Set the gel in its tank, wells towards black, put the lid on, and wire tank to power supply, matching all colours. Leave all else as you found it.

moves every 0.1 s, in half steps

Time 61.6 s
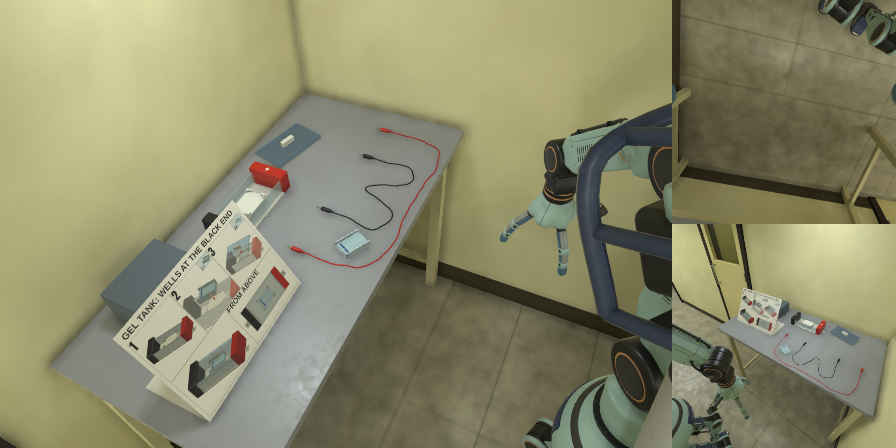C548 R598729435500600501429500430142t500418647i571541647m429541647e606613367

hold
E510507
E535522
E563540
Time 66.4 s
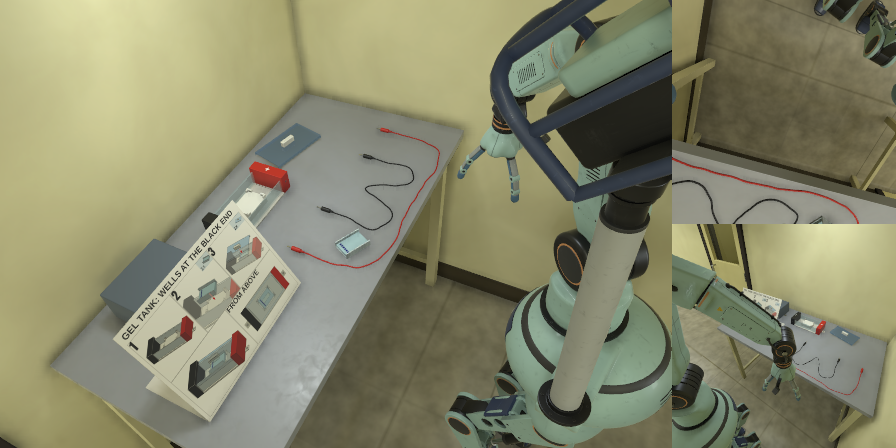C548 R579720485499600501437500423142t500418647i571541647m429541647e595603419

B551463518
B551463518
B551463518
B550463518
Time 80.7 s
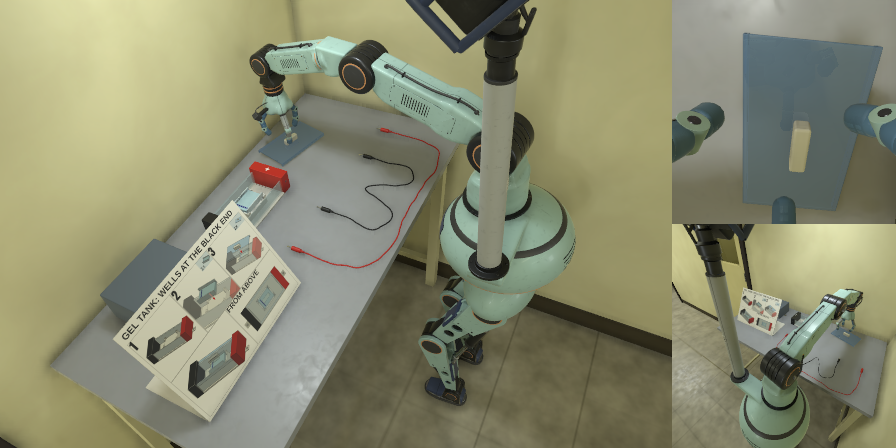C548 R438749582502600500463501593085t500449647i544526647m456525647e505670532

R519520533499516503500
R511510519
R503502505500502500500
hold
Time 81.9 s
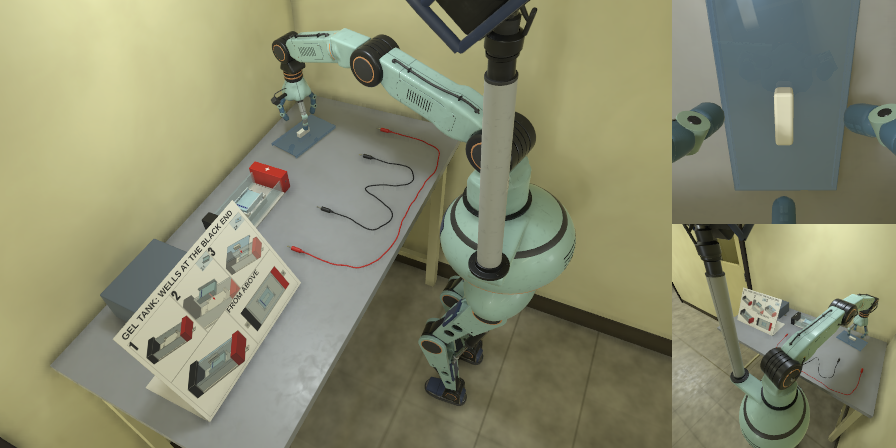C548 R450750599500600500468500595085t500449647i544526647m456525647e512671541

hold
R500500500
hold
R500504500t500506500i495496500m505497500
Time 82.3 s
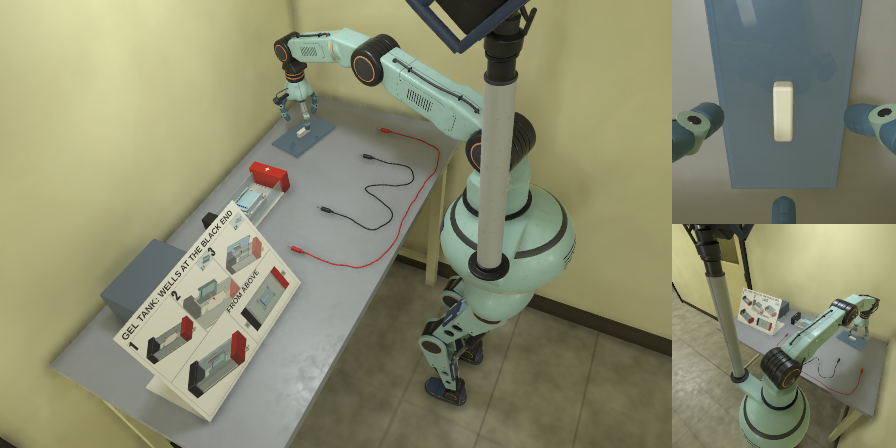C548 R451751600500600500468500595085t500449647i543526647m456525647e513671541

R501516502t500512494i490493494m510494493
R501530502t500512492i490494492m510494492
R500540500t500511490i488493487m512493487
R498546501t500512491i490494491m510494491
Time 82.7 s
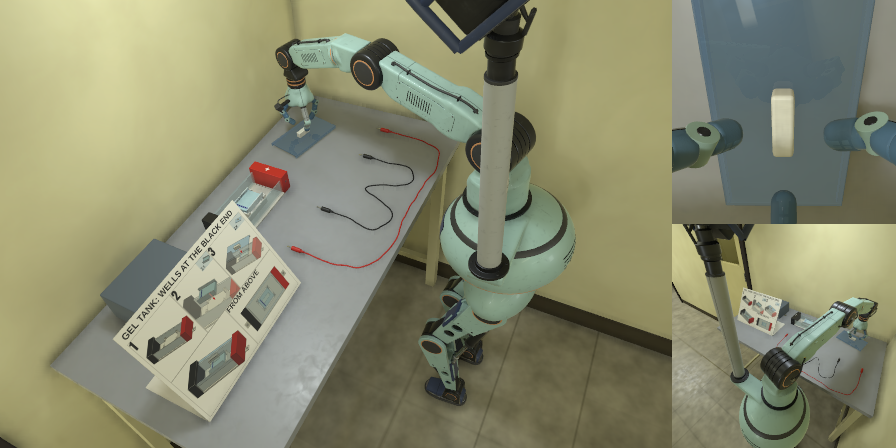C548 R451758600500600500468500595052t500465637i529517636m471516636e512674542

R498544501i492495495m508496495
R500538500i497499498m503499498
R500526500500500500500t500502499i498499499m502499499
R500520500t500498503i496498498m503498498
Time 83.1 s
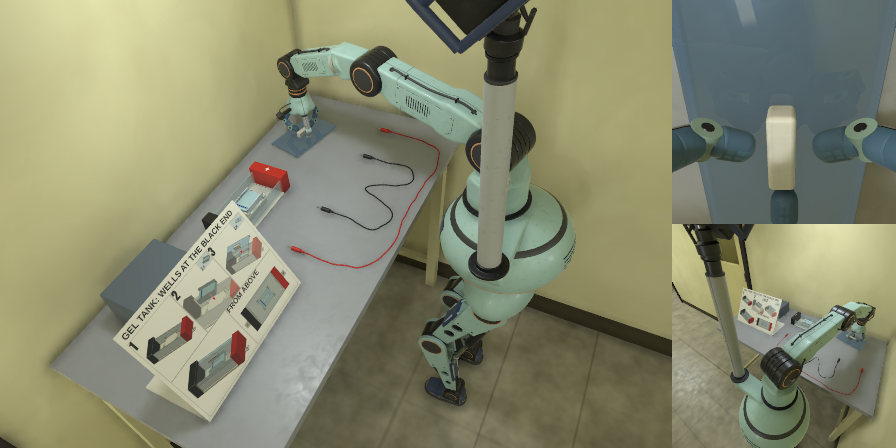C548 R451765600500600500468500595039t500472633i524514633m476514632e512680542

Rt500496503i494496497m506496497
Rt500501499i500500501m500500501
Rt500503497i502501501
hold
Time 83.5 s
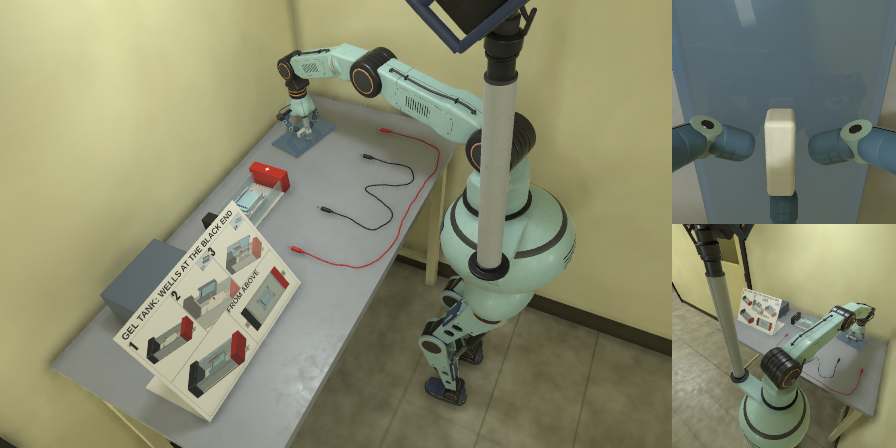C548 R451766600500600500468500595037t500472633i522513632m478513633e511681542

Rt500506499i496498500m504498500
R502502499i496498500
Rt500505500i496498500m505497500
R500502500t500503500i496498500m500499500
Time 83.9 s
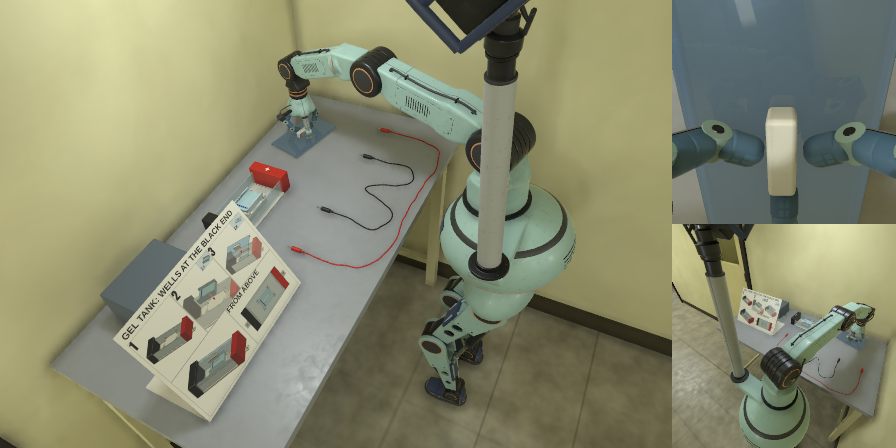C548 R451766600500600500468500595027t500478633i518511632m482511633e511680542

R500502500t500503500i496498500m499500500
R500504500t500503500i496497500
Rt500504500i496497500
Rt500504500i496497500
Rt500499500i499500500m501500500
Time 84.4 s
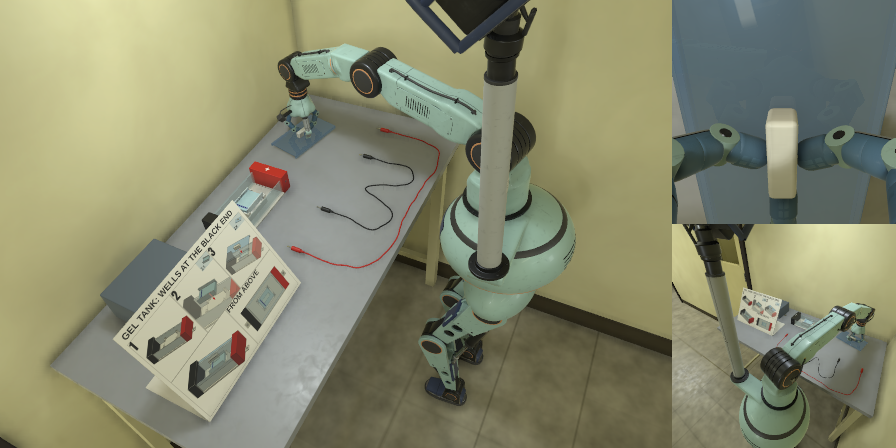C548 R451766600500600500468500595022t500482633i514508633m480511633e511681542

Rt500501498i497498497m504498498
Rt500503497i495496496m506497497
R500498500i495496496m506497497
R496482493t500504498
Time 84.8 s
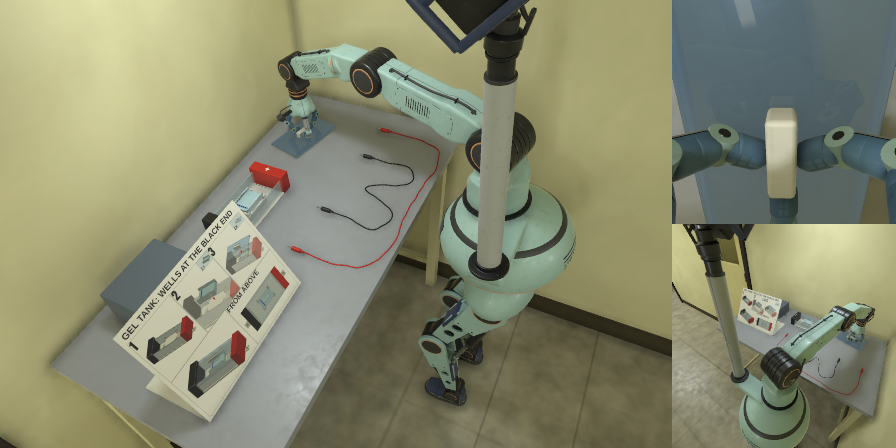C548 R451766600500600500468500595020t500482632i513508632m483510632e511681542

R493462483502498499500t500503498i496497497m503498498
R486448471m502499499
R476444458500496500500t500504498i495496497
R466442441500494500500i495496496m502499499
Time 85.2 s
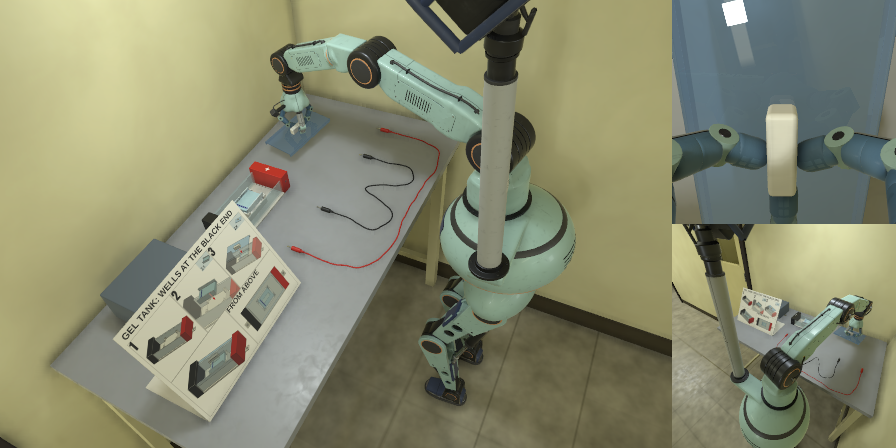C548 R448757594500600501466499594019t500482632i513508632m484509631e510671538

R457440425499494498500t500505497i494495495m503498498
R453444414497494499500
R452454408498492501500i494494495
R451464401500492500500
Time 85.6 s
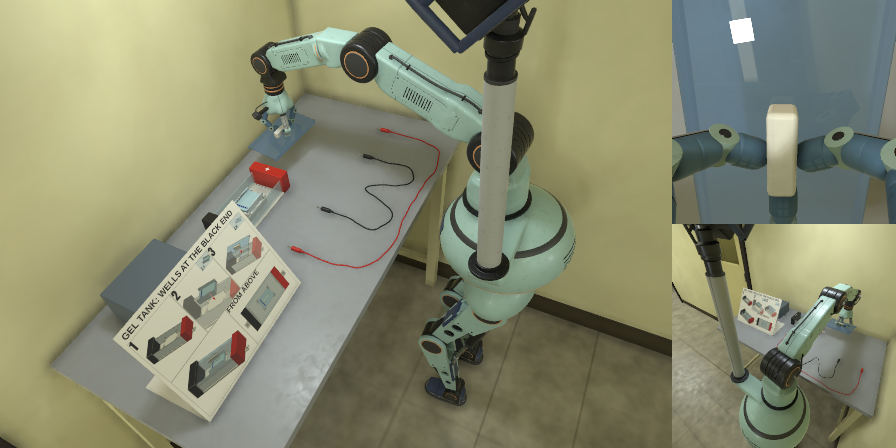C548 R436744573500600501460499592019t500482632i513508632m484509631e507660528

R453476400500492500500m503499499
R453486398498492501500
R455492397498492501500
R455500392500492500500
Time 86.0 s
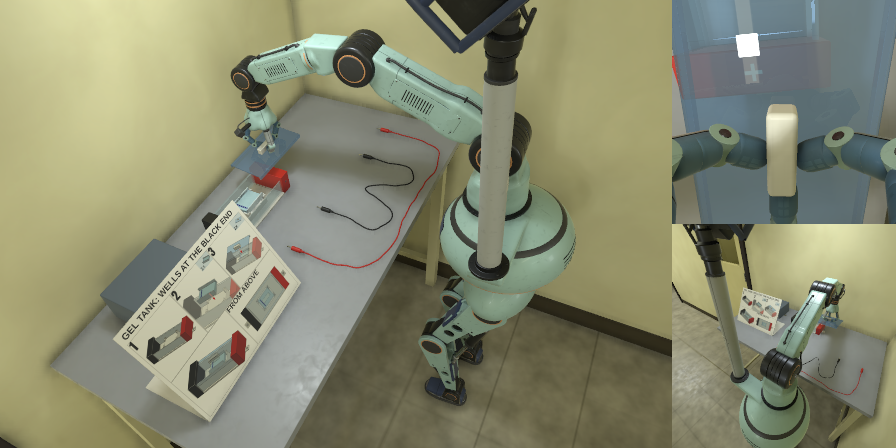C548 R426741550500600500455500589019t500482632i513508632m484509631e502655516

R457504396500492500500
R460508398498492501500
R465512402498494501500i494493494
R472514415500494500500
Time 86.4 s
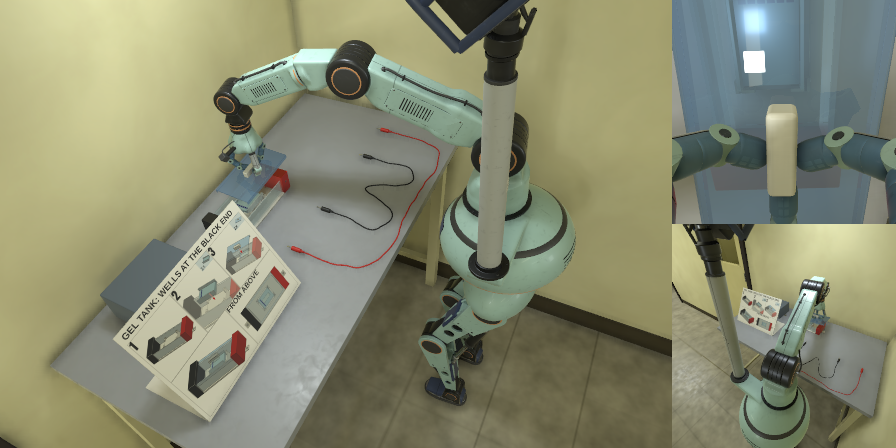C548 R418744528500600501450499587019t500482632i513508632m484509631e498655505

R477516431
R481516446498496501500
R487514461498496501500t500506496i494492494m502499500
R493508479
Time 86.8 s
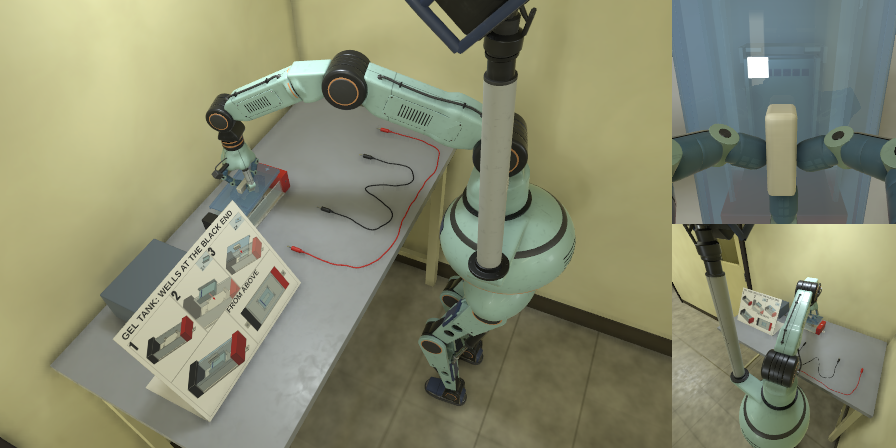C548 R414747517500600500448500585019t500482632i513508632m484509631e495658499

hold
hold
hold
R499506503
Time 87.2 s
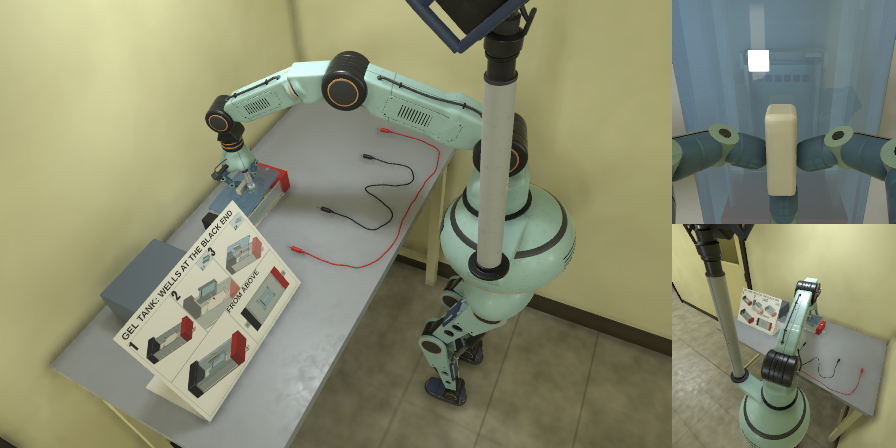C548 R414747517500600500448500585019t500482632i513508632m484509632e495658499

R499512503501500497500
R499514503
R500514500
R499514498
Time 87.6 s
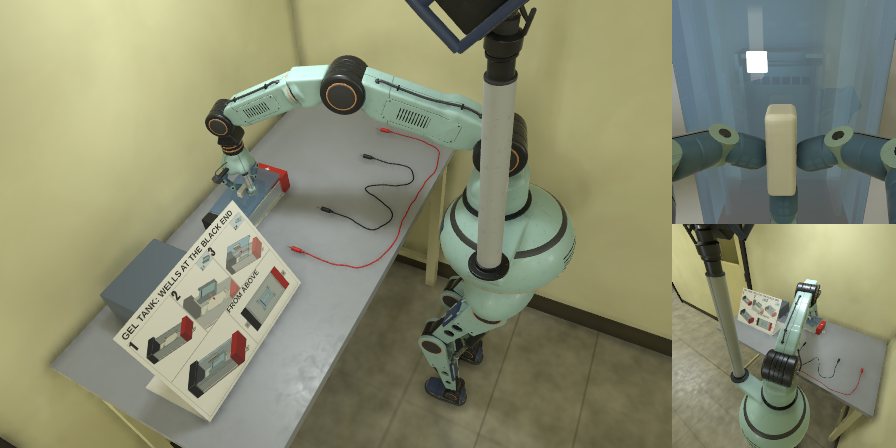C548 R414751517501600501448500585019t500482632i513508632m484509632e494661499

R498514497498500501500
R499514498497500502500
R500512500495500503500m501499500
R503510501493500504500
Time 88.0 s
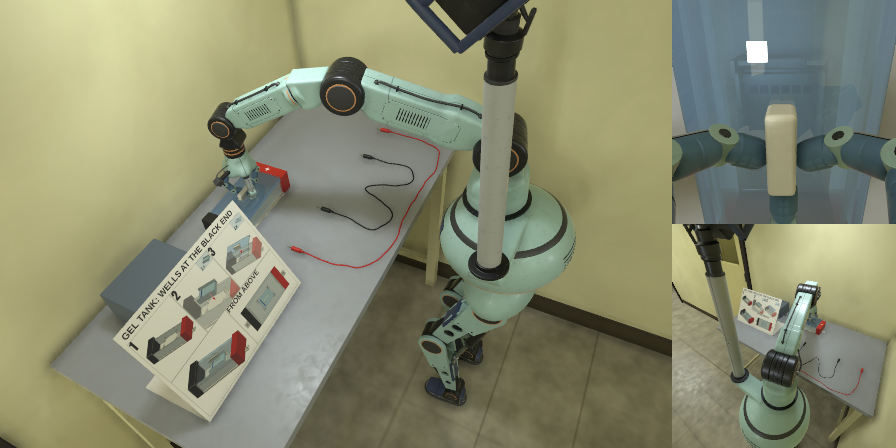C548 R414754517499600498448502585019t500482632i513508632m483509632e493662500

R503510501491500505500
R501510502493500504500
R501508502497500502500
R500504500498500501500
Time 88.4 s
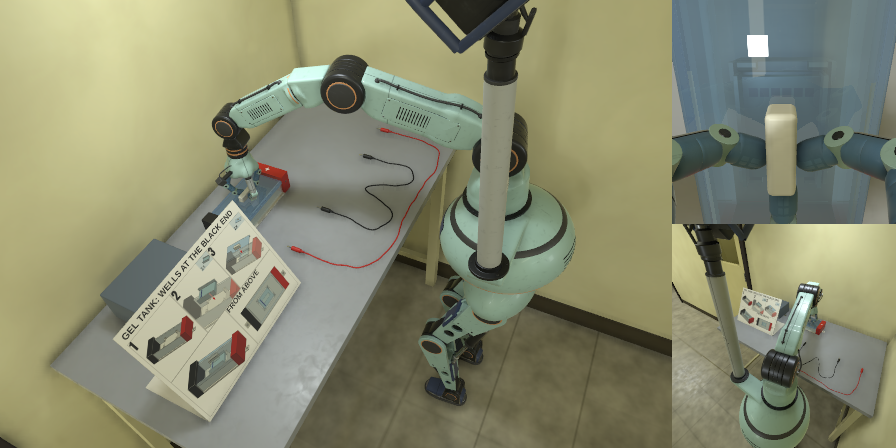C548 R414756517497600494448504585019t500482632i513508632m483509632e494662501

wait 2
Rt500504497i495494496m501500500
Rt500501499i498498499
R500498500t500499500i501501500m499501500
R501494502t500497500i503502500m497502500
R509480508502502503500t500497500
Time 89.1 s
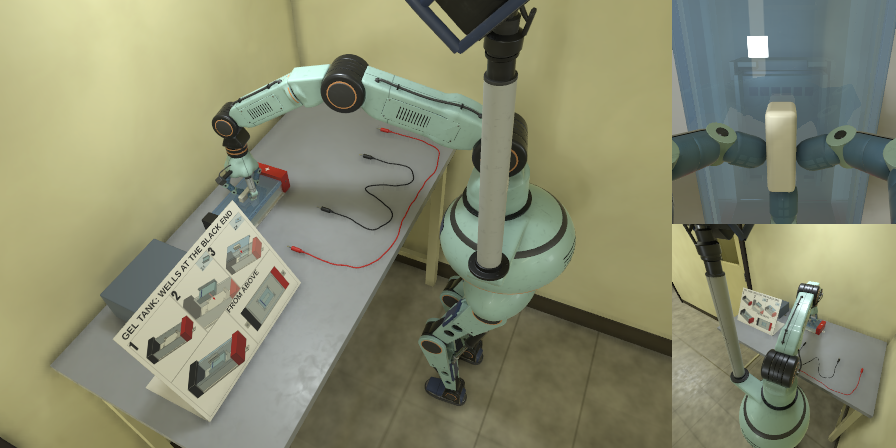C548 R414755517497600493448504585023t500479633i515509632m482510632e494661502

R520464519508506507500m499500500
R536458528511510507500i503502500
R553464537513510506500
R572470549517512506500i502501500
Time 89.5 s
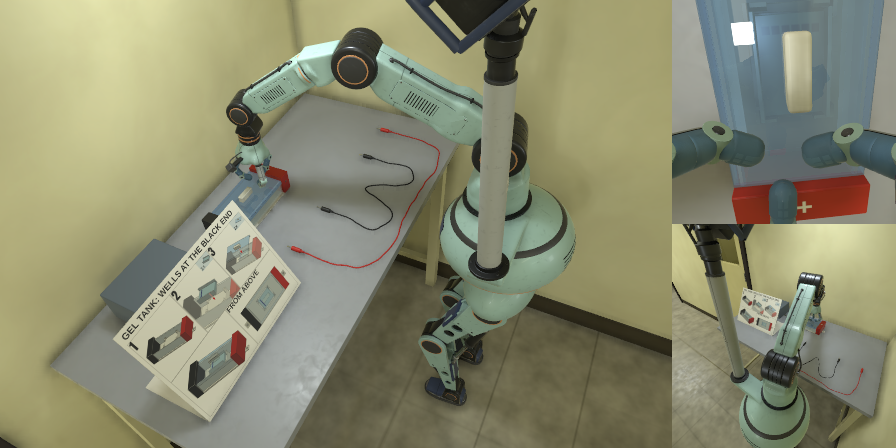C548 R423747525491600503454493589027t500478632i518511632m481510632e502647502

R586478559518514508500m500501500
R594486564518514508500m500501501
R597496565518514508500
R598504566517512509500
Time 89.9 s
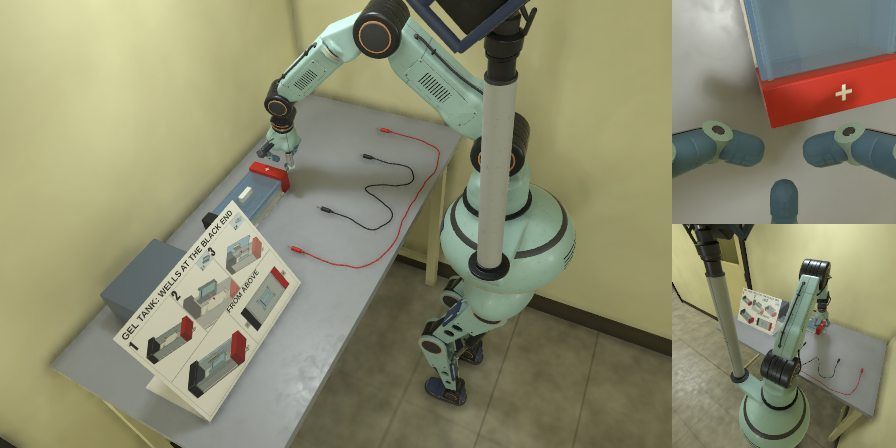C548 R444745539485597518465478591027t500478633i519511632m481511633e515631504

R598508566515512510500
R598512566512512509500
R595514566509510511500
R599516568507510512500
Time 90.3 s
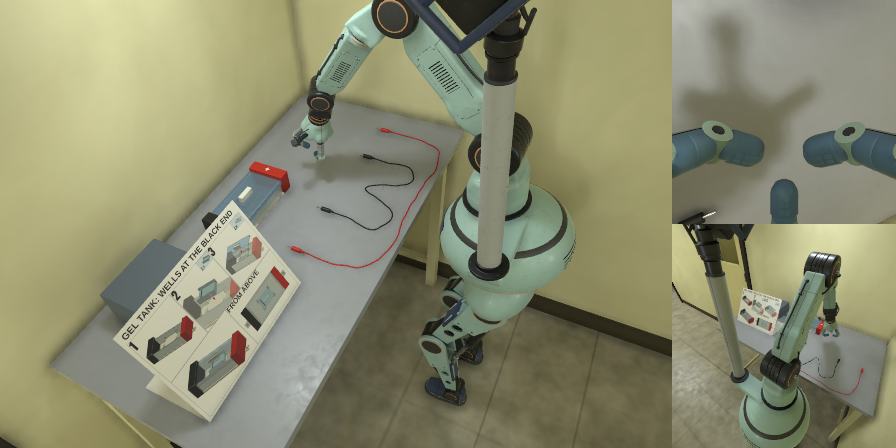C548 R465747554478594527475468591028t500478633i519511632m481511633e526623508

R599516568505510513500
R600516567503508514500
R599514565502508515500
R602514566499508514500
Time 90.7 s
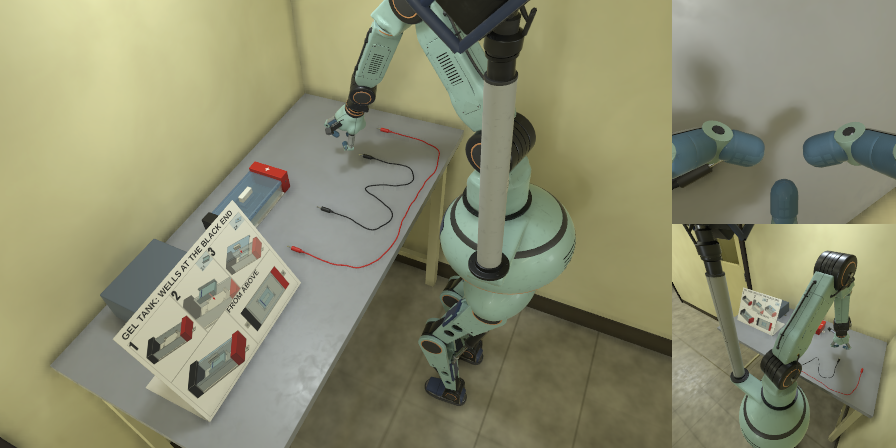C548 R487751569469590531485464592028t500478633i519511632m481511633e535620517

R603514568496508516500
R604514565492508518500
R600512558490506519500
R590512552491504517500
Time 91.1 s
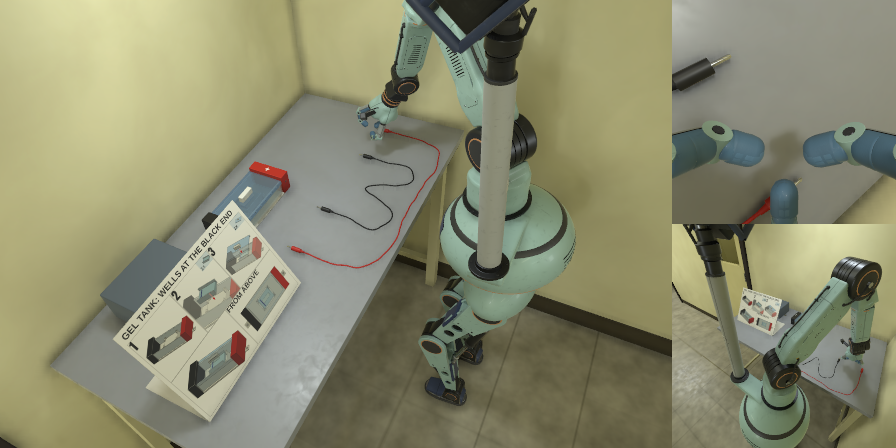C548 R509754583458587527494468595028t500478633i519511632m481511633e548621529

R575512543490504515500
R557510532492504514500
R544508525494502510500
R527504515
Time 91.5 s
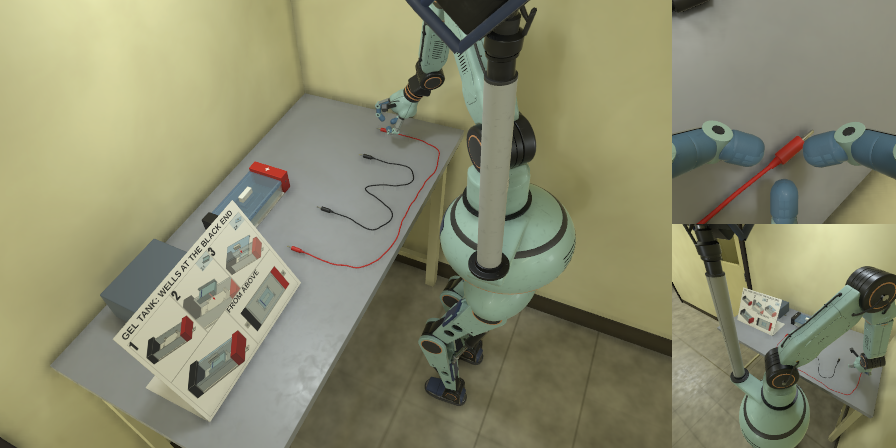C548 R521756589451584523499473596028t500478633i519511632m481511633e557625538

hold
R500500500500500500500
hold
hold
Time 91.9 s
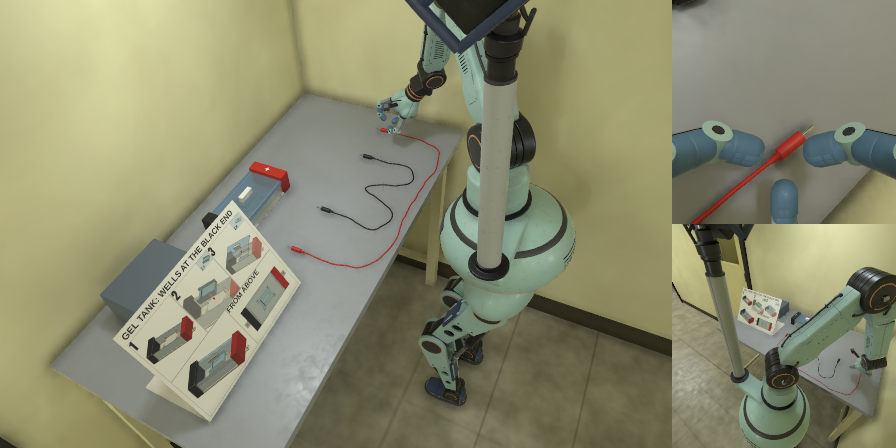C548 R522756589451584523499473596028t500478633i519511632m481511633e558625539

R494512513500502500500
R488522528t500503499i497498498m504498498
R487532533500502500500t500501500i500499500m501499500
R490536531t500502499i497498499m503498498
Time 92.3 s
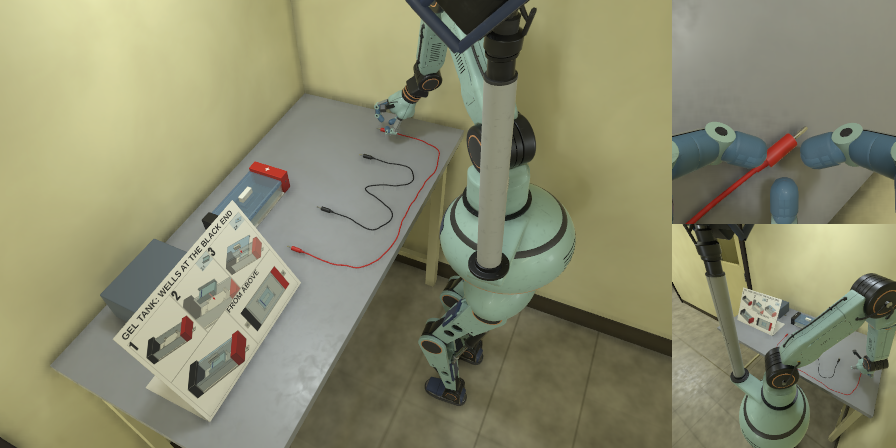C548 R519761595451584523500473596024t500480632i518510632m483510632e556630543

R494534522t500499501i501501501m499500501
R495530512t500502499i498499499m502499499
R499524505t500504499i496498498m505497498
R501520502t500501501i500500501m500500501
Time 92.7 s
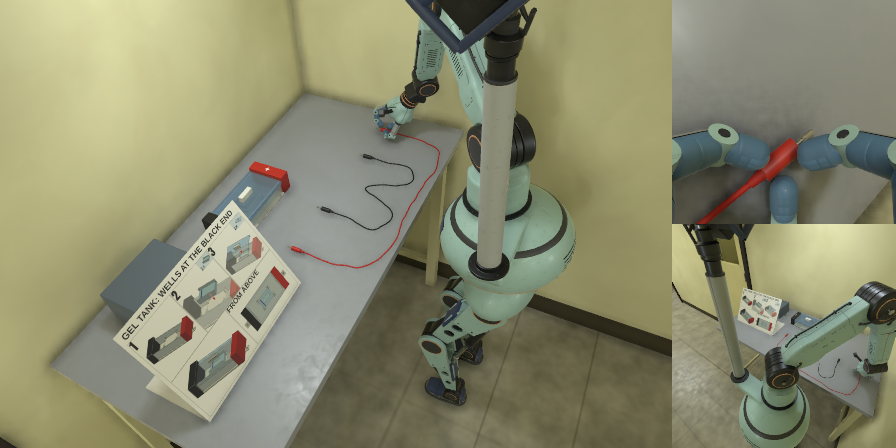C548 R519768598451584523500473596018t500482631i515509631m486508631e555636548

R500510500t500499501
R500504500500502500500
Rm497501501
hold
Rt500504501i496498500m503498501
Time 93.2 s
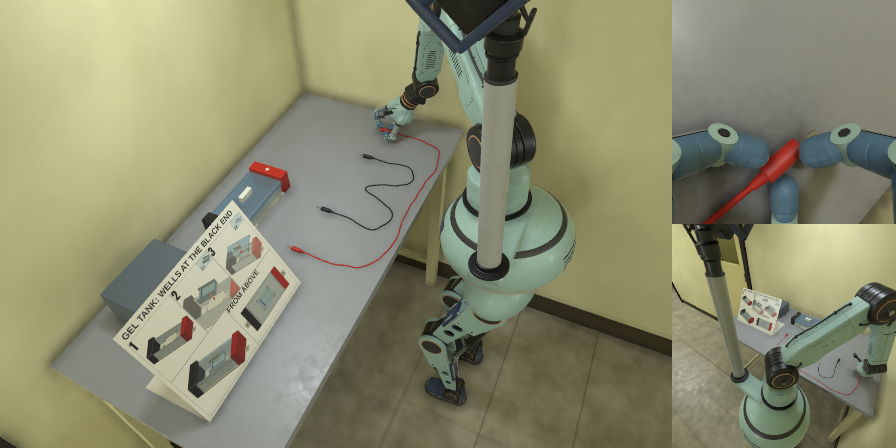C548 R519768598451584524501473596021t500481632i517510633m485509632e554637549

R499504498
R499506498t500505500i495497500m504497500
Rt500505500i499500500m504497500
R500506500t500500499i499499499m501498499
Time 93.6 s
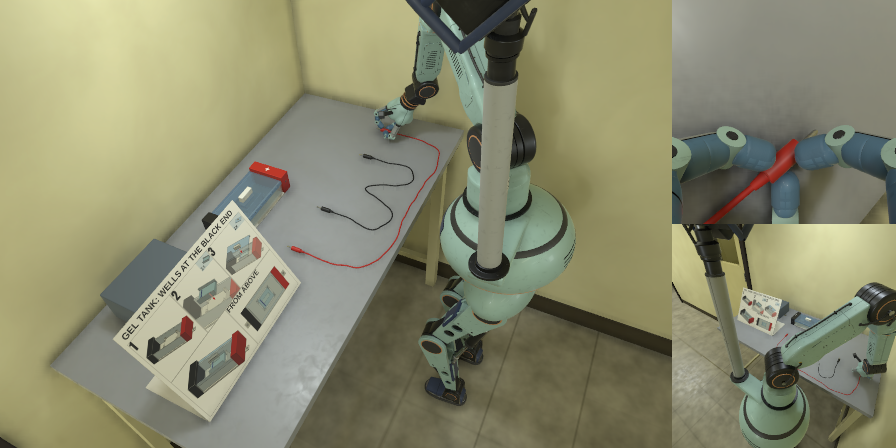C548 R519768598451584524501473596014t500486633i514508633m488508633e554637549

R498508501500500500500t500501498i496497497m503497497
Rt500501498i495497497
Ri496498498
hold
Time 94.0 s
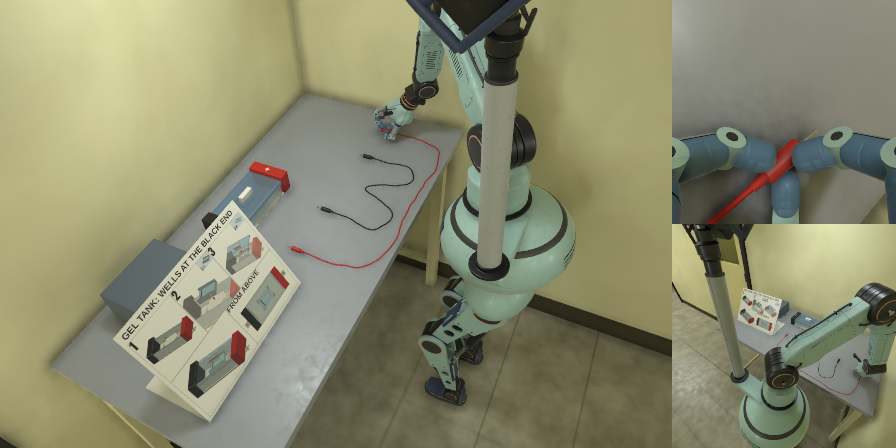C548 R519769598451584524501473596012t500486632i513507631m489508632e554637549

hold
Ri499500501
hold
R500508500
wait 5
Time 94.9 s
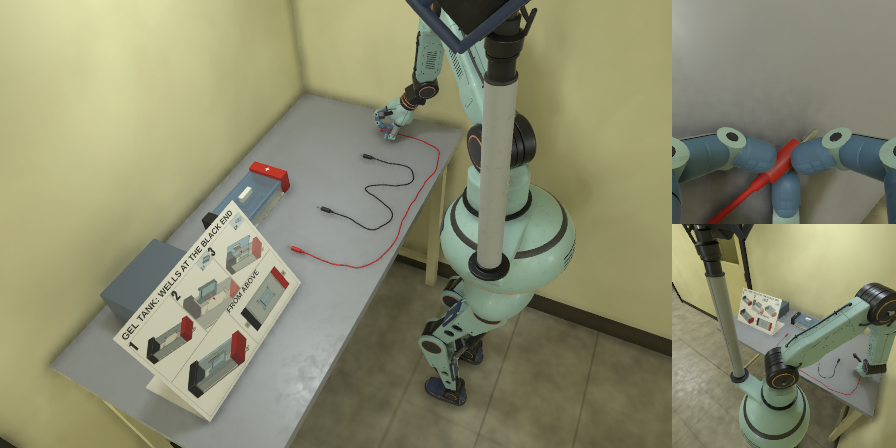C548 R519769598451584524501473596012t500486632i512507630m489508632e554637549

R492490491503500501500t500503498i499499501m503495497
R483476478504502502500
R469464462505502504500i498499500
R460464449505502504500m505495496
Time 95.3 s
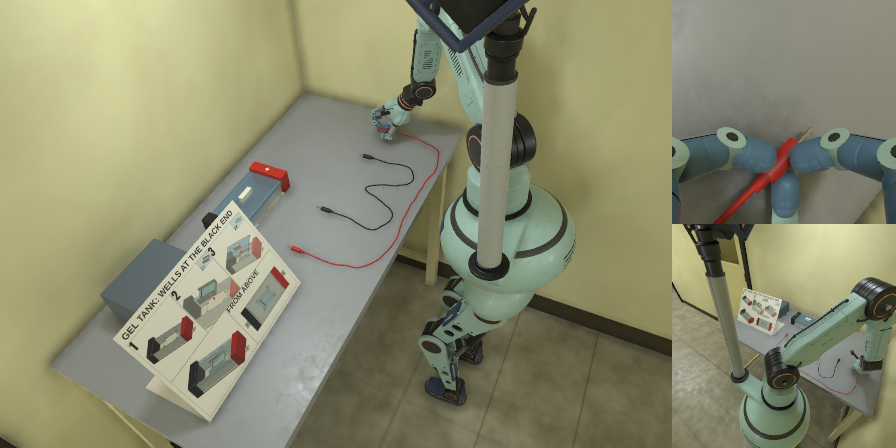C548 R515764593450582527502471596011t500486632i511506631m489508632e552632544

R447470436502502503500t500504497i497499499m506494495
R436476424500500504500t500505497
R430482418500500504500i498499499
R429488416500500504500
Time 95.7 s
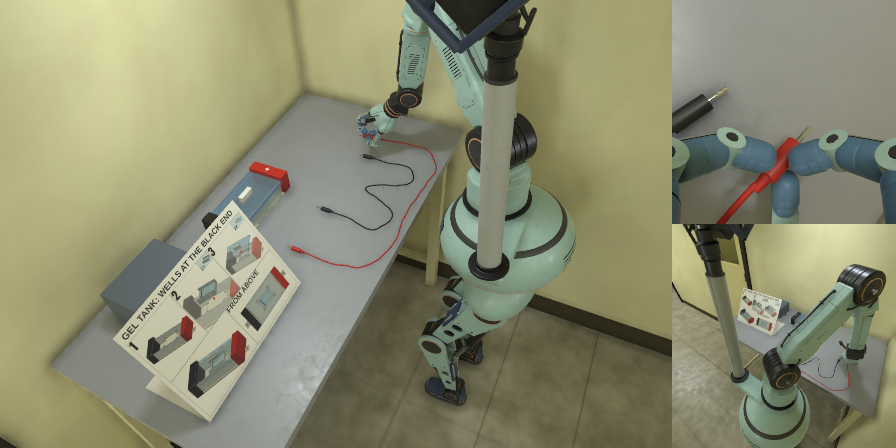C548 R501758577448581528504469595010t500486632i510506631m489507632e544626533

R427490413499498505500
R427494413499498505500
R427498413501498506500
R426500411501498506500
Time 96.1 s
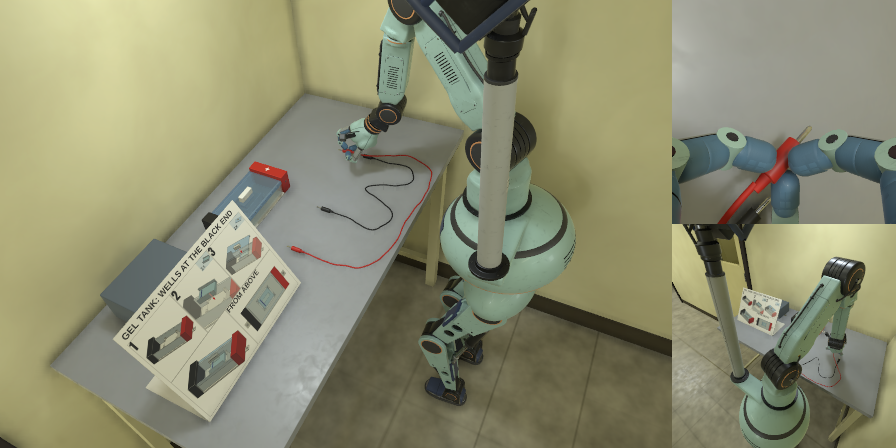C548 R485757557444578528505469595010t500486632i510506631m489507632e534624522

R428500414501498506500
R427502413501498506500i499499500m506493494
R428506419501500506500
R430508425503500505500
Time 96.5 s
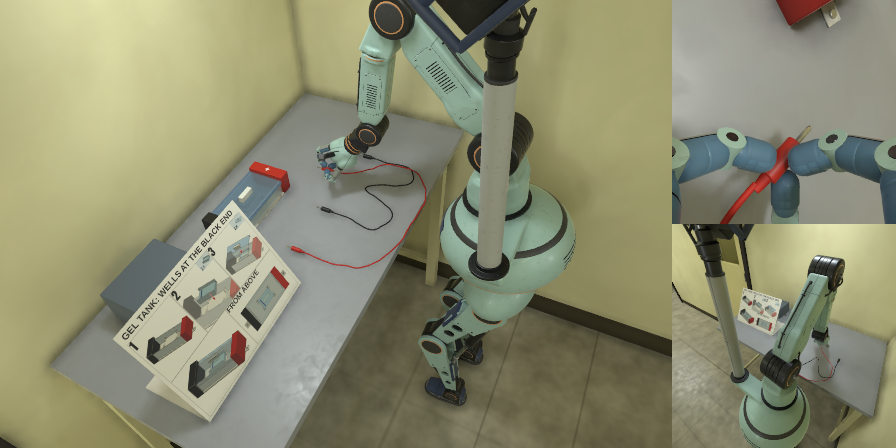C548 R469757539441576528506469595010t500486632i510506631m489507632e523626511

R437510434506500506500
R445512448505502504500
R455512461503502505500
R466512473502502503500
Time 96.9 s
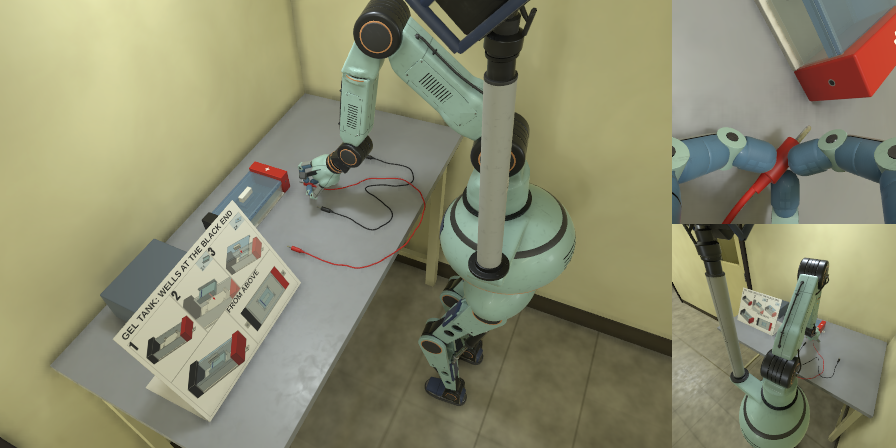C548 R456760527439573532508466594010t500486632i510506631m489507632e514630502

R483506487
R495502496501500502500i500499501m506492494
R500500500
hold
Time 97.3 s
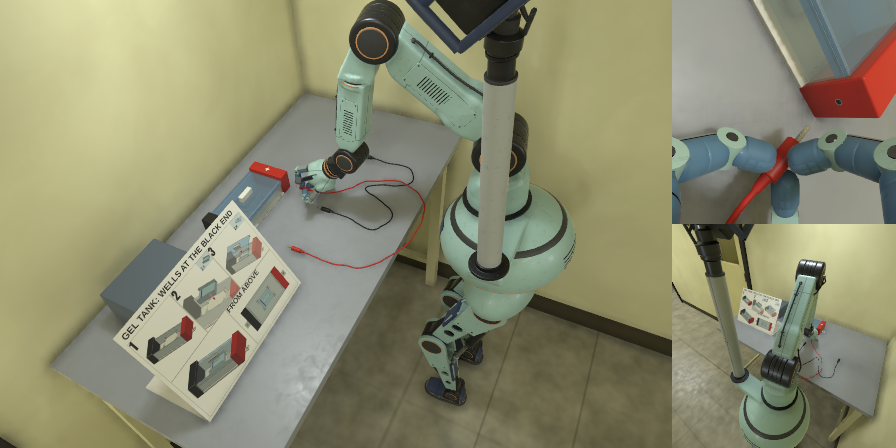C548 R454761525438572533509465593010t500486632i510506631m489507632e512632500

R497500502
R488498511498504497500
R479496519496506493500
R472496520497506495500
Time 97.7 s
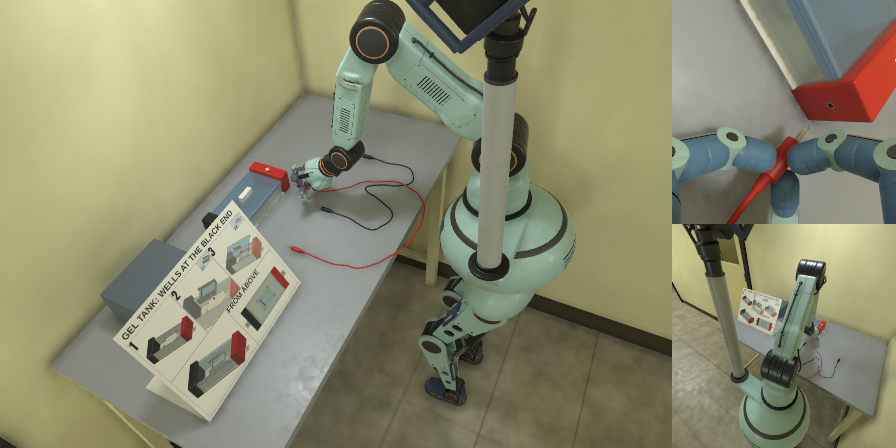C548 R451760527441574533510466594010t500486632i510506631m489507632e513631501

R473498518498504497500
R479500512
R486500508
R488500507
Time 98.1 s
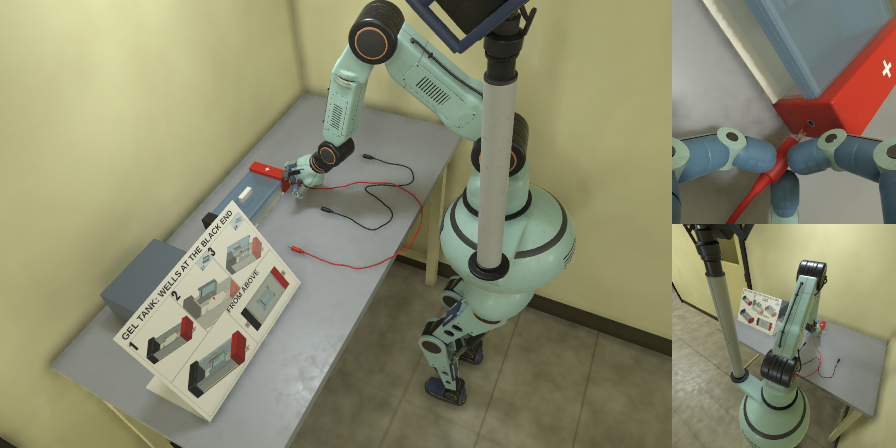C548 R447760530443575533511467594010t500486632i510506631m489507632e512632501

R490500506t500506496i501500501
R495500503
hold
hold
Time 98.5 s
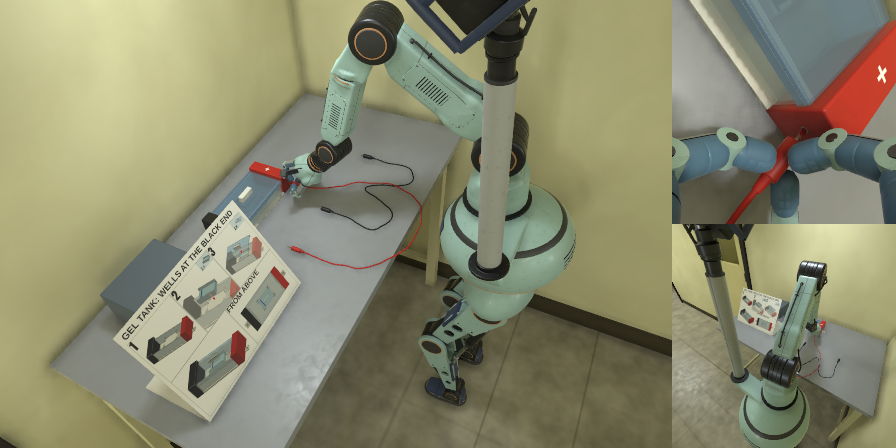C548 R445760531443575533511467594010t500486632i511506632m489507632e512633502

R497500502504500507500t500509494i496497497m510490490
R495502503509500516500t500511492i492495494m513488487
R495502503512498521500m513487487
R495500503513496523500t500513491i492495495m515486485
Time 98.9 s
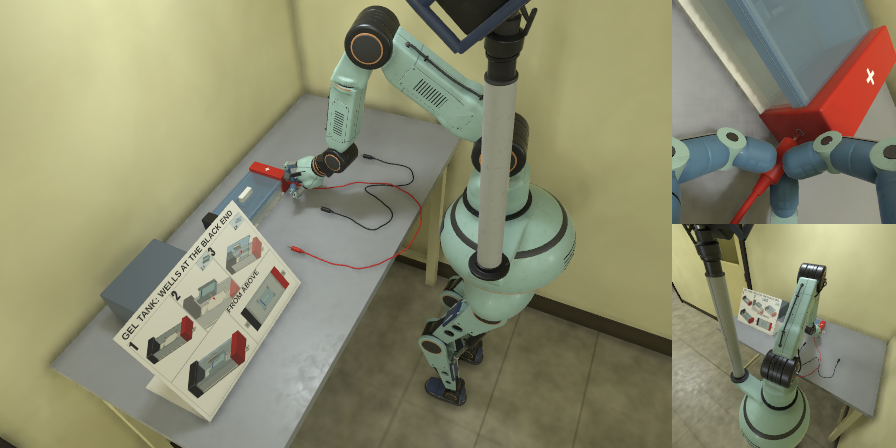C548 R445760531434565537514462592008t500486632i507503629m488507632e510635502

R493500504514496524500t499515489i492496496m517485482
R493502504514498524500t499516487i492495495m519485479
R493502504514498524500i492496496
R491500505512498521500i493496496m520485479
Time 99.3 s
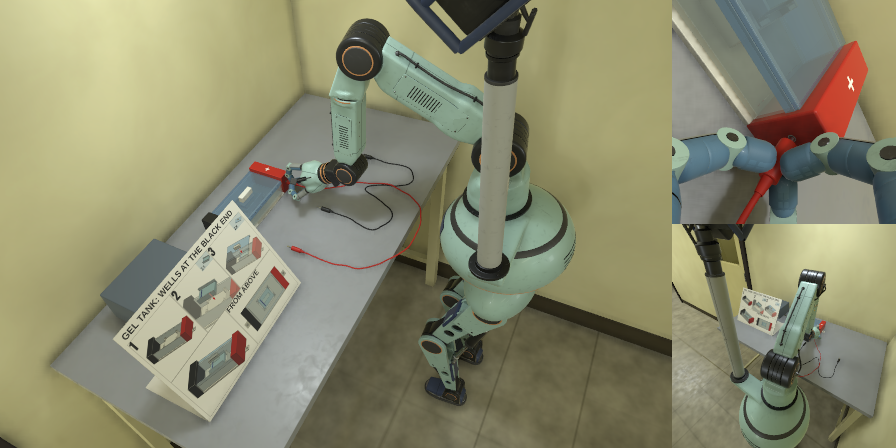C548 R444760532424549541519456588007t500486632i506503629m488506632e505643503

R486500508508498514500t499516487m519485479
R481500511
R479500512t499516487i494497497
R477500513t499516487i495497499
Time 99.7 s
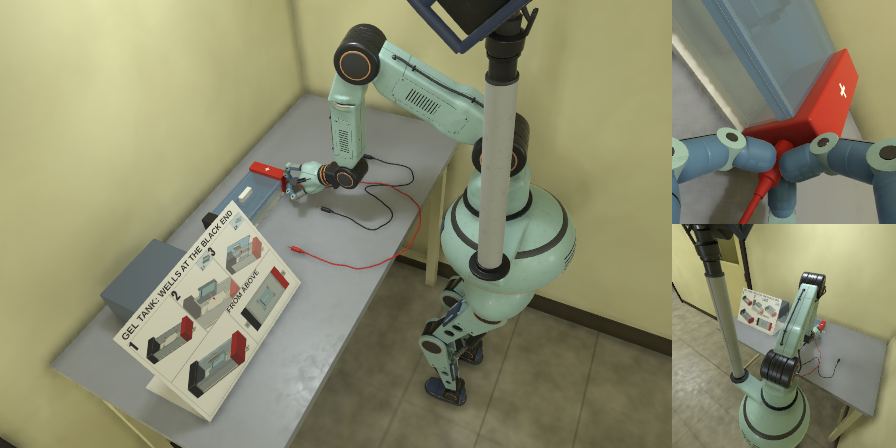C548 R442760532421546542520455587007t500486632i506503627m488506631e503646504

R479500512
R477498513t500515489i488494490m521490483
hold
hold
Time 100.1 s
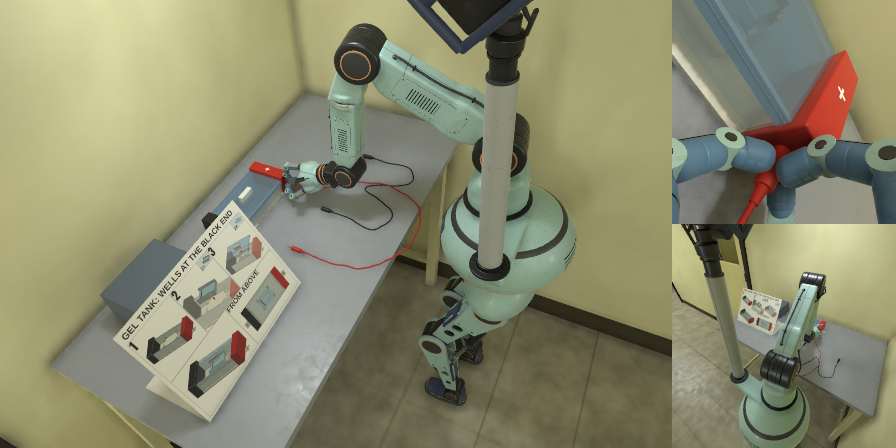C548 R441760533422546542520455587006t500485632i504502624m487505632e503646504

Ri490495494
hold
Rt500512493i493497497m517492488
R491500505t500504498i497499499m506497497
R498500501t500499500i501500500m499500500
R502500499t500497500i503502500m498502500
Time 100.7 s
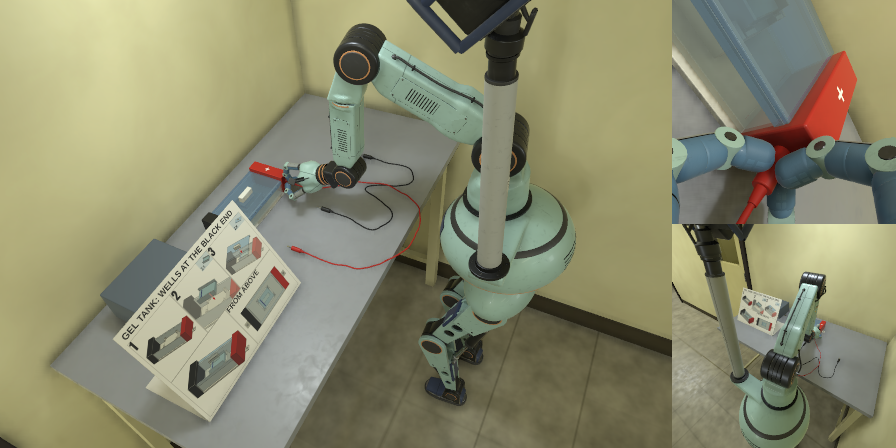C548 R441759533421545542521455587007t500485632i504501624m487506632e503646504

R508500498t500495500i505503501m496502500
R513498495t500483500i517511505m485509500
R514492492i518511507m486509500
R513476490506496494500t500491500i516510506m491507500
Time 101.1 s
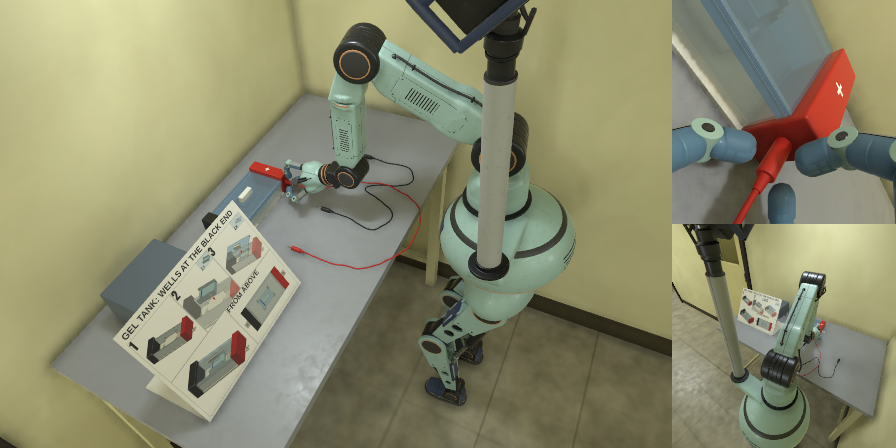C548 R443759532421545542521455587036t500470632i518510628m475513632e503645504

R513460486513492486500m497503501
R506446471518484478500t500500501i505503502
R493438456520476475500
R469436442515468471500
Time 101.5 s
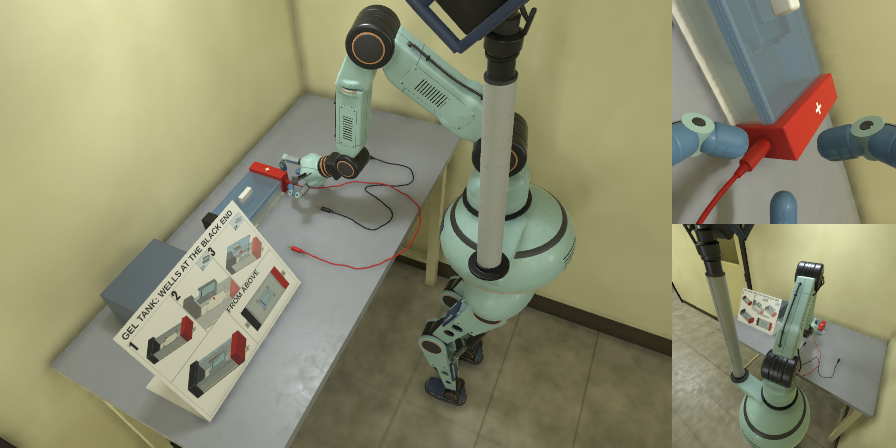C548 R444748526423551539504443582047t500468633i527515632m472516633e512632498

R444438433509464467500
R427438433501464469500
R425440437493466472500
R424438440489468472500
